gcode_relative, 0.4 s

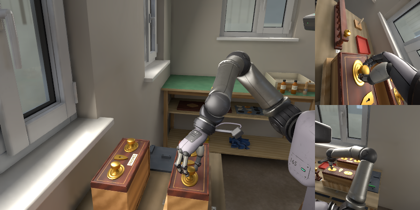R 495 25 201, -1 -1 -100, 93 36 -2, 23, tips 12 21 104, 20 57 105, 5 58 105, -8 36 48. Base. Camera 676 578 603, -14 -93 -34, -99 15 0

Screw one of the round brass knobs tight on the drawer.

G91 G1 X-0.3 Y-0.4 Z-0.7 A0.0 B-0.1 C-45.1 S8.0
M100 (thumb) -0.1 -3.1 1.1
M100 (index) 0.3 1.1 0.0
M100 (middle) 0.3 1.3 0.4
M100 (ring) 0.0 0.6 -1.0
